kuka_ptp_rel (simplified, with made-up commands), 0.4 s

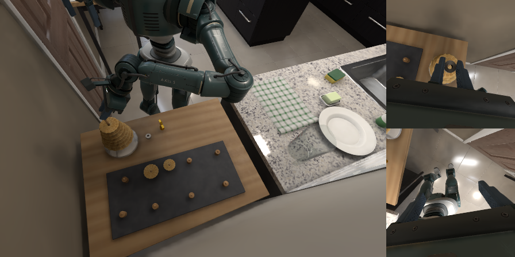R joints -15 134 55 138 -39 77 -110, 234 -169 364, 0 0 -100, 0 -100 0, 110. L joints 83 50 -81 118 70 -61 -151, 488 95 249, 45 -42 -79, -68 -73 0, 23. Torso joints 492. Base. Camera 647 490 758, -45 -17 -88, -47 88 7

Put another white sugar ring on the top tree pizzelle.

L: PTP_REL {A1 -2.03, A2 -1.15, A3 -1.13, A4 -1.46, A5 -2.59, A6 1.74, A7 0.11}
L: GRIP(20.3)
